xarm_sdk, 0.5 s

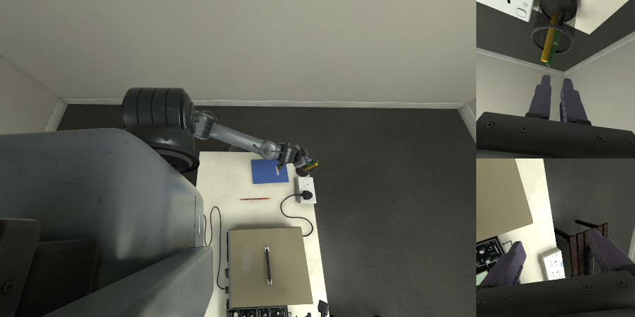R 431 -260 276, 48 -1 -87, 87 -3 48, 94. L 528 343 194, 73 13 -67, -18 98 0, 18. Base. Camera 164 56 990, 3 36 -93, 100 -7 0
right.set_servo_cartesian([431.0, -259.8, 275.6, 151.0, 0.0, 88.3])
right.set_gripper_position(850)
left.set_servo_cartesian([528.3, 342.6, 193.9, -179.6, 47.6, -169.5])
left.set_gripper_position(165)
base.move(0.0, 0.0, 0.0)

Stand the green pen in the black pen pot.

right.set_servo_cartesian([430.7, -259.7, 275.5, 151.0, 0.0, 88.3])
left.set_servo_cartesian([443.5, 329.5, 275.1, -179.3, 48.0, -169.5])
left.set_gripper_position(782)
base.move(0.0, -0.1, 0.0)
